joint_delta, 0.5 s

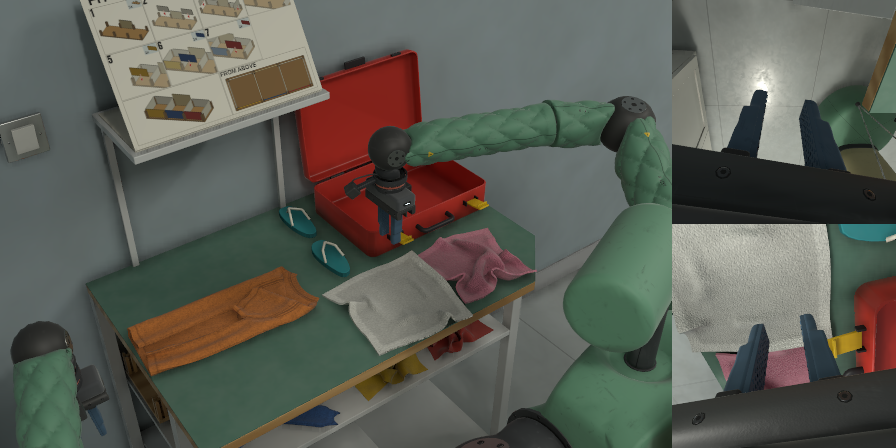R joints 106 35 -94 107 -76 91 -19, 720 -55 945, 0 0 -100, 100 1 0, 29. L joints 63 89 -51 105 100 -100 10, 605 656 909, 0 -14 -99, -13 -98 14, 30. Torso joints 462. Camera -407 791 1978, 69 -43 -58, -55 -83 -3

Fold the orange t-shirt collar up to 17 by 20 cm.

R499500501500500501500500 L644464377506484474569500
